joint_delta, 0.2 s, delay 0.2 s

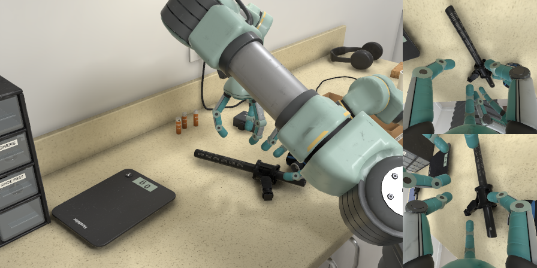R joints 62 -7 -59 82 -132 80 -51, 456 281 982, -5 77 -63, 18 -62 -77, 75, tips 0 -45 146, 39 23 147, -39 23 147. L joints -48 138 35 91 -84 87 -24, 500 361 1024, -8 4 -100, 89 -45 -9, 64, tips 0 40 146, 35 -20 147, -34 -20 147. Torso joints 357. Camera -389 438 1514, 87 1 -49, 2 -100 0

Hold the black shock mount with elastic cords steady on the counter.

R493497497487502490490501t500500500i500500500m500500500 L501500500501500500500501t500500500i500500500m500500500
